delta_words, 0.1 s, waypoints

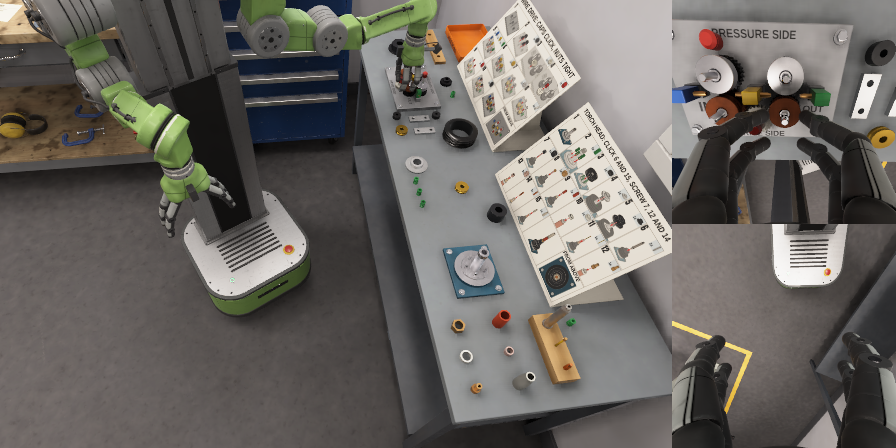R -293 796 553, 0 100 1, 83 0 55, 126, tips 18 -74 147, 18 74 147, -18 74 147, -18 -74 147. L 251 904 1159, -3 100 -1, 12 0 -99, 32, tips 19 24 147, 18 -24 147, -18 -24 147, -18 24 147. Base. Camera 1761, 2 83 55, 100 -2 0

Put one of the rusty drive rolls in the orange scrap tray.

R right 0 cw 1i500500500m500500500 L right 0 close 2t500500500i500503500m500503500r500496500 B500499500
